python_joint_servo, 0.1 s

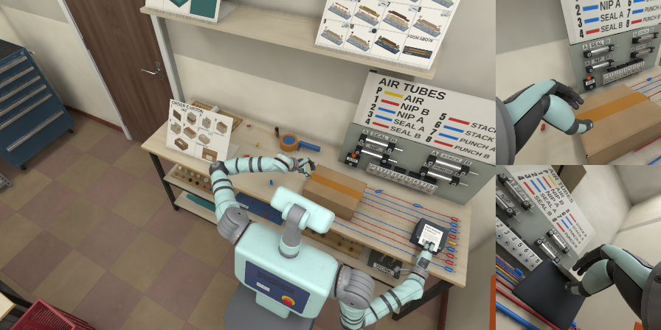R joints 3 8 41 103 115 -33 -81, 474 -494 76, 92 -13 -38, 37 -5 93, 24, tips 13 21 105, 17 58 106, 3 58 105. L joints 69 61 -45 122 74 -72 107, 521 75 225, 9 -58 -81, -99 0 -12, 32, tips 12 -17 104, 18 -61 105, 3 -61 106. Torso joints 219. Base. Camera -352 -103 1323, 55 33 -77, 47 -88 -4
right.servo_j([0.059, 0.137, 0.720, 1.797, 2.003, -0.574, -1.409])
right.gripper.move(0.024)
right.move_thumb(0.013, 0.021, 0.105)
right.move_index(0.017, 0.058, 0.106)
right.move_middle(0.003, 0.058, 0.105)
left.servo_j([1.202, 1.073, -0.786, 2.127, 1.289, -1.252, 1.873])
left.gripper.move(0.032)
left.move_thumb(0.012, -0.017, 0.104)
left.move_index(0.018, -0.061, 0.105)
left.move_middle(0.003, -0.061, 0.106)
torso.move(0.219)
base.move(0.000, 0.000, 0.000)

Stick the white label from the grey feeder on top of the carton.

right.servo_j([0.082, 0.146, 0.716, 1.774, 1.990, -0.565, -1.413])
right.move_middle(0.003, 0.058, 0.106)
